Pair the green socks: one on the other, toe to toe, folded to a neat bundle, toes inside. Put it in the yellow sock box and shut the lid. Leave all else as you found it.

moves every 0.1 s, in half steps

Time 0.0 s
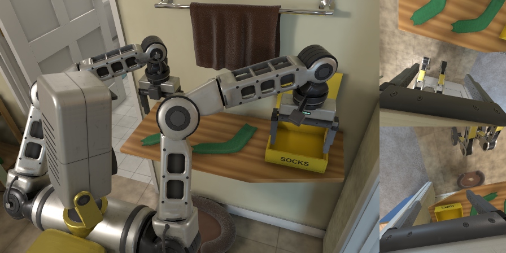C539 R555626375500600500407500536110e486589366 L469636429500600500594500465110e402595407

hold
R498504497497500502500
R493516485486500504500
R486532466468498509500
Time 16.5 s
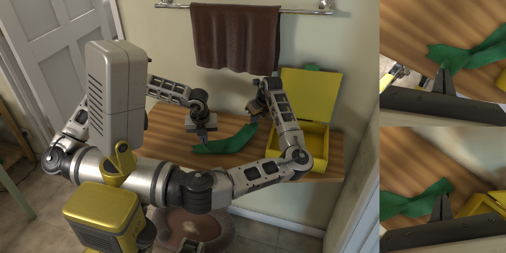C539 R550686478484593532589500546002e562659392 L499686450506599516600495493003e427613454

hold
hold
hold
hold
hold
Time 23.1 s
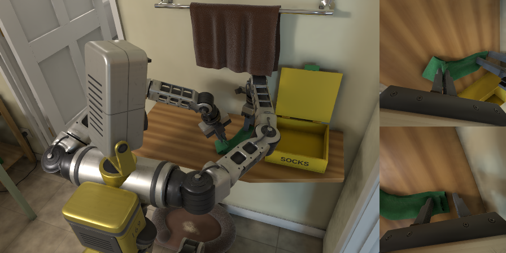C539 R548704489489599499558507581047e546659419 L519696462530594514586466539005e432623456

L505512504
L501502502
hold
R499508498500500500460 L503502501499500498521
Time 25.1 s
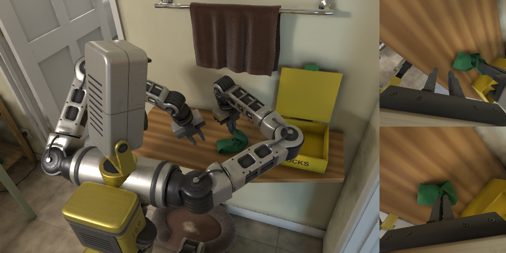C539 R526688464517598508587481546004e558647402 L492684449531594514592466522026e411608458

R453542478504514495500 L415502459497514518500
R470542486502508499500 L430502464498512515500
R487528494 L458504479
L486502492499504506500
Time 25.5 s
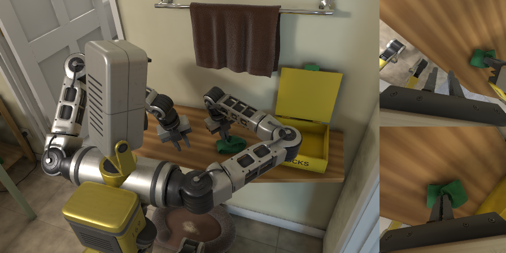C539 R520695462519598509589479541004e557649403 L480685443524596512595474515026e403605459

R500502500
L500500500
hold
hold
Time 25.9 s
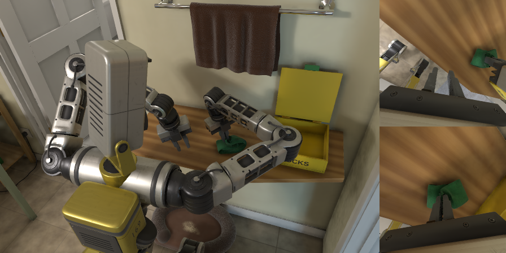C539 R520695462519598509589480541004e557649403 L480685443523597511596475515026e403605459

hold
hold
hold
hold
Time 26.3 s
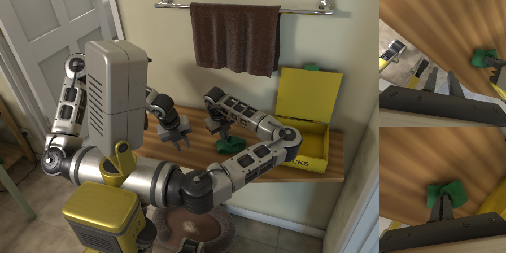C539 R520695462519598509589480541004e557649403 L480685443523597511596475515026e403605459

hold
hold
hold
hold
hold
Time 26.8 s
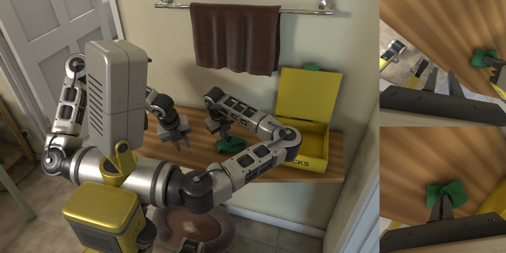C539 R520695462519598509589480541004e557649403 L480685443523597511596475515026e403605459

R490500495499500503522
R478500491497502507500
R467500485496510509500
R463498483497520511500
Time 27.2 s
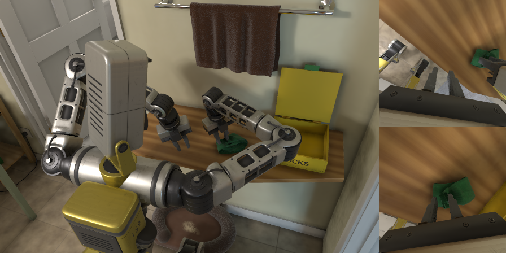C539 R516695460515599507591484538026e557650404 L480685443523597511596475515026e403605459

R467494485500536512500
R476488489502550511500
R493478497503558508500
R509472504504562507500
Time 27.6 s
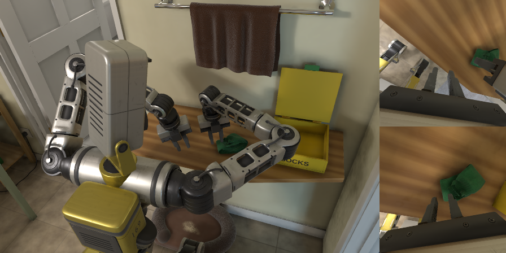C539 R512692458509599504599490506026e556649405 L480685443523597511596475515026e403605459

R522476509504566507500
R532486510503566505500
R536494513503566505500
R537500514503564505500
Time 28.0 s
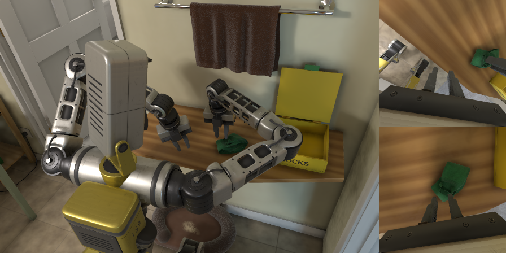C539 R517688459507600503593495464026e558648403 L480685443523597511596475515026e403605459

R536502513503560505500e506494487
R531504511502550503500
R519502507501530502500 L500500500
hold
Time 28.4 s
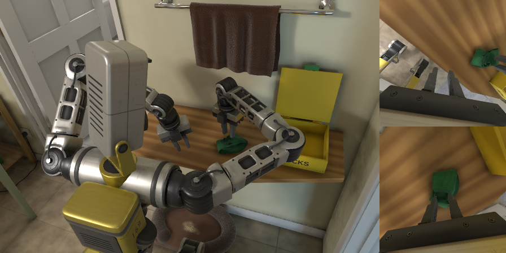C539 R524689462505600502571498429026e559648401 L480685443523597511596475515026e403605459

hold
hold
R502508499499514503540
R502520496499530506540
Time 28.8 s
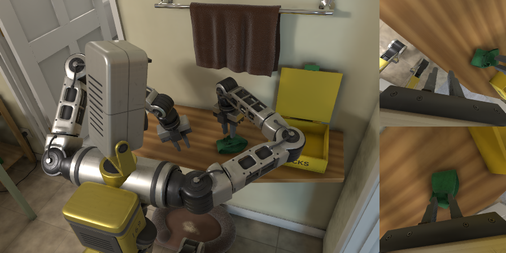C539 R524689462504600502568499426026e559648401 L480685443523597511596475515026e403605459

R506544494497538507540
R504564495497538507540
R503564498499526503540
R502550499501512502540
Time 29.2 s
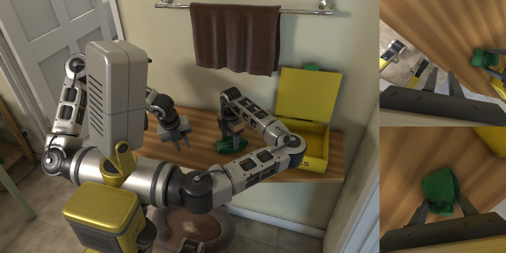C539 R525701461500600500547500412067e560653399 L480685443523597511596475515026e403605459

R499528498500502500540
R499510498500500500513
hold
hold
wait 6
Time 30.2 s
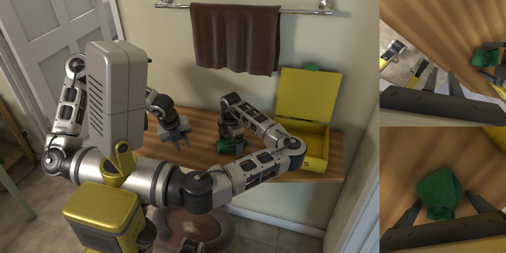C539 R525704461500600500546500411110e560655398 L480685443523597511596475515026e403605459

R501502502500500500460
R501504502500500500460
R500504500500500500460
R500506500500500500490
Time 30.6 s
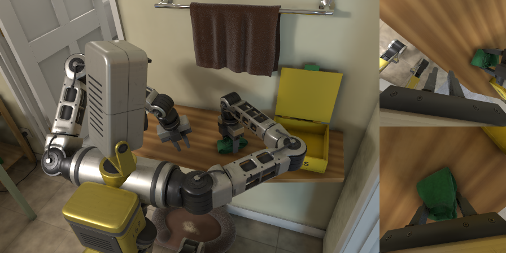C539 R525704461500600500546500411061e560655398 L480685443523597511596475515026e403605459

R500504500500500500490
R500504500500500500490
R498500501500500500490
R500496500500500500490
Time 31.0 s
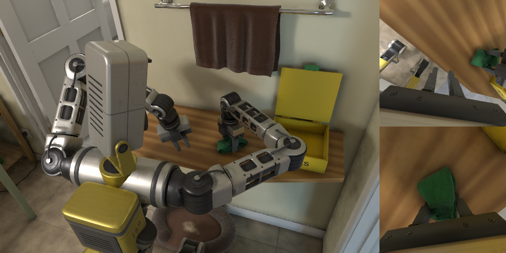C539 R525704461500600500546500411042e560655398 L480685443523597511596475515026e403605459

R500474500500498500490
R503450498500498500490
R511432498500498500490
R519424497500498500490
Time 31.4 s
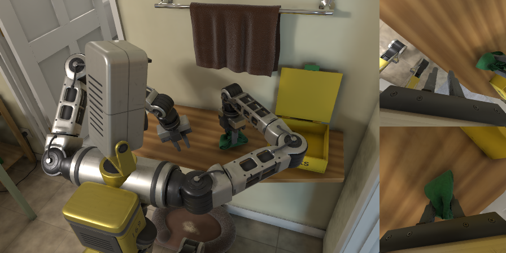C539 R526693461500600500547500412023e560651398 L480685443523597511596475515026e403605459

R532430494500494500490
R539444494500492500490
R527468497498494501490
R509488499500498500492
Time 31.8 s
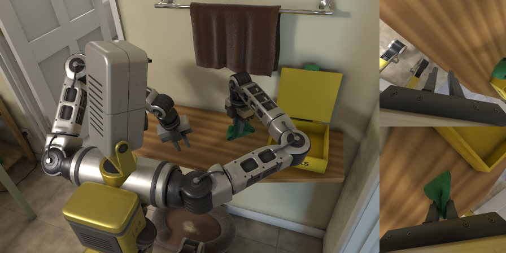C539 R532683460500600500551500414013e561647396 L480685443523597511596475515026e403605459

R500500500500500500492
R500500500500500500494
R500502500500500500494
R500502500500500500494
R500500500
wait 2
